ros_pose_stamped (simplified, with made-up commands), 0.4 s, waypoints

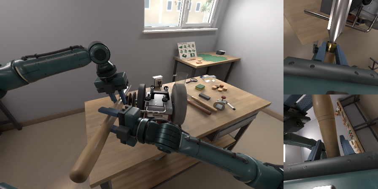R 354 223 366, 13 99 -5, -14 -3 -99, 50. L 472 223 348, 13 -18 -97, 21 -96 21, 26. Base. Head 16 32. Camera 116 26 639, 81 24 -54, 28 -96 0
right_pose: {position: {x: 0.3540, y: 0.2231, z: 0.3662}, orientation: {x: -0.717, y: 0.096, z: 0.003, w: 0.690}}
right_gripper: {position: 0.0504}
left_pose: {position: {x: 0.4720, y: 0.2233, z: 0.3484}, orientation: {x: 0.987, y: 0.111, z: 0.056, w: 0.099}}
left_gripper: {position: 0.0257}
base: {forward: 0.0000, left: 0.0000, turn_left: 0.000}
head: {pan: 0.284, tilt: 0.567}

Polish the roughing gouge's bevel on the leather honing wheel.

right_pose: {position: {x: 0.3535, y: 0.2219, z: 0.3665}, orientation: {x: -0.717, y: 0.096, z: 0.003, w: 0.690}}
right_gripper: {position: 0.0079}
left_pose: {position: {x: 0.4716, y: 0.2230, z: 0.3502}, orientation: {x: 0.987, y: 0.111, z: 0.055, w: 0.099}}
left_gripper: {position: 0.0002}
base: {forward: 0.0004, left: 0.0001, turn_left: 0.000}
